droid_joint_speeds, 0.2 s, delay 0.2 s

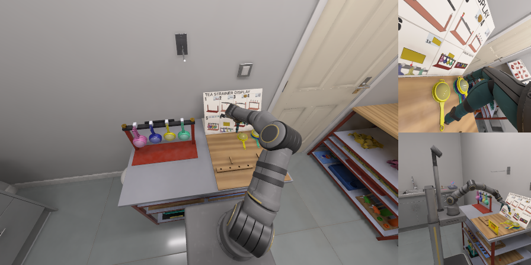R joints 41 50 43 82 96 -61 -95, 578 -204 956, -10 -16 -98, 57 -82 7, 81, tips 13 -9 104, 18 87 105, 3 88 106. Torso joints 582. Base. Head -8 47. Camera 19 147 1554, 67 -9 -73, -14 -99 0

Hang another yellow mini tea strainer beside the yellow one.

[-0.07, 0.24, -0.12, -0.11, -0.10, 0.14, 0.15, 0.00, 0.000, 0.000, 0.000, 0.000, 0.000, 0.000, 0.000, 0.000, 0.000, 0.000, 0.000, 0.000, 0.00, 0.00, 0.00]
